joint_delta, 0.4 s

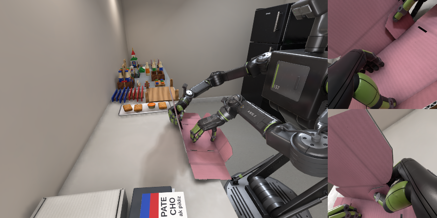R joints 53 46 -69 85 128 -19 21, 574 -86 898, -4 96 -26, 99 1 -13, 2, tips 16 33 123, 21 50 125, 6 49 125, -12 50 120, -27 48 109. L joints 69 29 -86 116 27 -84 80, 474 32 856, 13 -1 -99, -98 13 -13, 74, tips 15 -3 125, 21 -92 126, 3 -91 125, -12 -92 122, -27 -93 108. Torso joints 376. Base. Camera 688 616 1312, -6 -90 -44, -99 9 -5

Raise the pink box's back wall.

R433463591474521452368498t500527489i498478488m499489493r500499500l500501499 L510481514461588481499502t500500500i500500500m501497502r500500500l500500500 B500500500
